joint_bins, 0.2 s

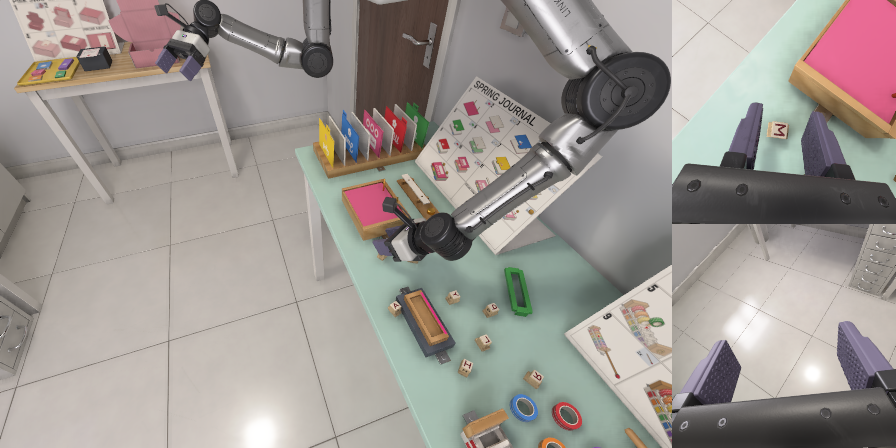R joints -6 1 23 121 48 -74 135, 446 -296 1081, 76 42 -50, 48 -88 -1, 94. L joints -38 49 -14 92 113 -39 64, 151 351 843, 24 -70 -67, -95 -32 0, 40. Torso joints 571. Base. Camera 487 732 1431, -32 -61 -73, -88 47 -1

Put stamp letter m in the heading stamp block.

128 128 128 128 128 128 128 255 137 118 123 115 125 126 121 92 128 128 128 128
